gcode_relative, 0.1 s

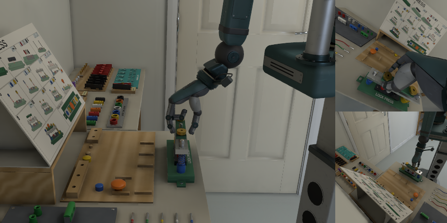R 94 442 127, -17 7 -98, 35 94 1, 21, tips 15 21 124, 16 72 126, 6 44 72. Base. Camera -808 759 558, 89 -27 -37, -28 -96 3

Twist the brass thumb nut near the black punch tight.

G91 G1 X1.2 Y0.0 Z9.0 A0.0 B-0.5 C0.5 S20.7
